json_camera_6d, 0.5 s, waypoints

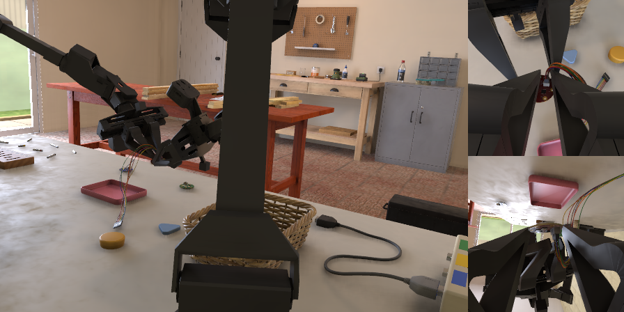R -146 3 849, -78 34 53, -42 33 -84, 34. L -159 -4 846, 56 74 -37, -75 26 -61, 11. Camera 317, 6 -97 -23
{"right": {"position": [-0.146, 0.003, 0.849], "rotation": [0.463, 0.878, 0.116, -0.423, 0.335, -0.842], "gripper": 0.034}, "left": {"position": [-0.159, -0.004, 0.846], "rotation": [0.355, -0.624, -0.696, -0.746, 0.260, -0.613], "gripper": 0.011}}

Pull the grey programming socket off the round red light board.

{"right": {"position": [-0.146, 0.003, 0.849], "rotation": [0.463, 0.879, 0.115, -0.424, 0.334, -0.842], "gripper": 0.024}, "left": {"position": [-0.159, -0.003, 0.845], "rotation": [0.354, -0.623, -0.697, -0.747, 0.260, -0.612], "gripper": 0.000}}
